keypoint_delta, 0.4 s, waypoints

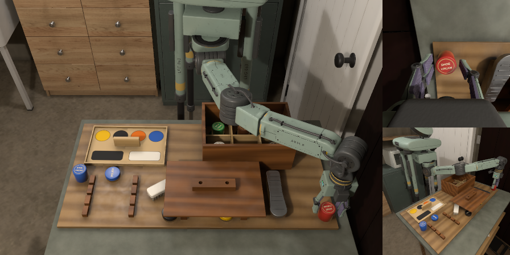R 395 1039 664, 0 100 0, -100 0 1, 59. Base. Camera 1097, -1 72 69, 100 1 0

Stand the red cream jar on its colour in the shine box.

R501505499442500503554500501 B500500500
